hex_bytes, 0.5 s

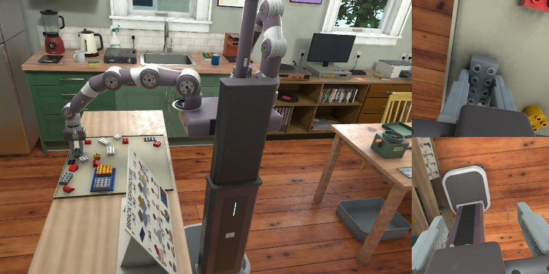R 237 563 1558, 0 100 0, 96 0 28, 94. L -572 840 1235, 0 100 0, 97 0 25, 30. Base. Camera 866, 4 50 87, 100 -8 0

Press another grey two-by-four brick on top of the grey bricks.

8008008008008008000006368E65DD80E7F64F6FFF800800800
